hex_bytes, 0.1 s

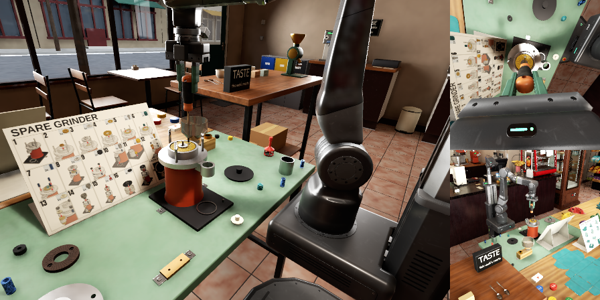R -98 146 708, 0 100 0, 93 0 -37, 31. Base. Camera 515, 2 43 90, 100 -5 0

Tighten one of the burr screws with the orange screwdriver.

8017F57FB80380053ECDA800800800
